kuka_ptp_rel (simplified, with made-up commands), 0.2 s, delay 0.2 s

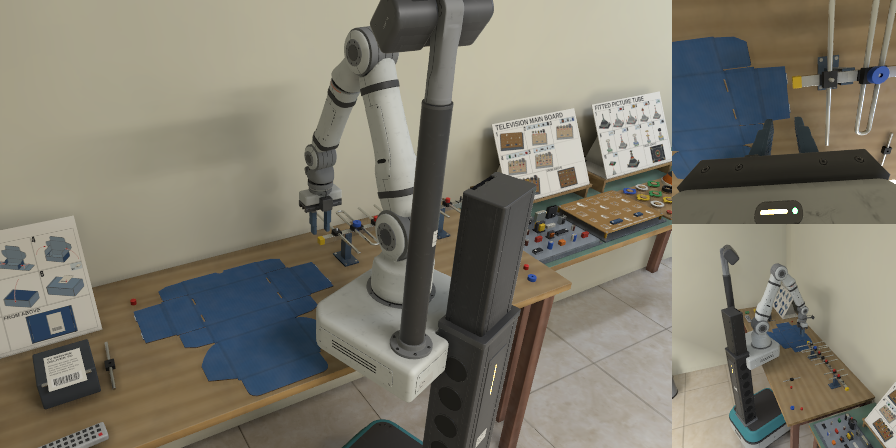R joints 14 18 136 -1 26 7, 407 -87 167, 0 -1 -100, -35 -94 1, 30. Torso joints 548. Base. Camera -575 969 1003, 57 -65 -49, -74 -67 2

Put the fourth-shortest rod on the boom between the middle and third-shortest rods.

PTP_REL {A1 -8.03, A2 0.81, A3 -1.49, A4 -0.11, A5 0.58, A6 8.68}
